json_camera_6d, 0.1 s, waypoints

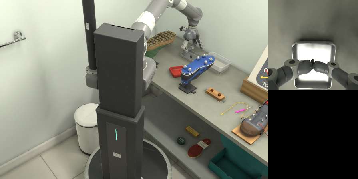R 396 -284 2105, -2 77 64, 76 -40 51, 1, tips 0 -14 159, 30 104 172, 0 10 161, -30 108 170. Base. Camera 1176, 1 -77 -64
{"arm": {"position": [0.396, -0.284, 2.105], "rotation": [-0.646, -0.494, 0.582, 0.763, -0.400, 0.507], "gripper": 0.001, "thumb": [0.000, -0.014, 0.159], "index": [0.030, 0.104, 0.172], "middle": [0.000, 0.010, 0.161], "ring": [-0.030, 0.108, 0.170]}, "base": [0.000, 0.000, 0.000]}

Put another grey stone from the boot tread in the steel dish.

{"arm": {"position": [0.395, -0.271, 2.117], "rotation": [-0.650, -0.492, 0.580, 0.760, -0.410, 0.504], "gripper": 0.000, "thumb": [0.000, -0.002, 0.151], "index": [0.030, 0.101, 0.173], "middle": [0.000, -0.010, 0.148], "ring": [-0.030, 0.104, 0.172]}, "base": [0.000, 0.000, 0.000]}
